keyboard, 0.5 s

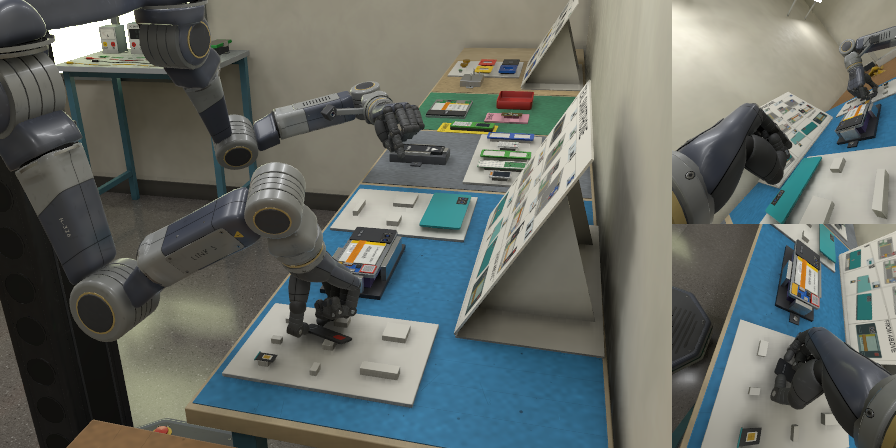R -51 521 815, -11 98 -15, 58 19 79, 13, tips 18 26 107, 18 65 108, 6 44 74, -10 40 66, -22 39 59. L 107 409 1252, 23 64 -73, -18 77 61, 0, tips 21 -44 80, 17 -48 124, 6 -43 74, -10 -40 66, -22 -39 60. Base. Camera 528, -2 40 91, 100 4 0

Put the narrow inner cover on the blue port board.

R> r5 x13 thumb -1 3 -2 index 0 -2 -2 middle 1 0 -3 ring 0 0 -3 little 1 0 -3
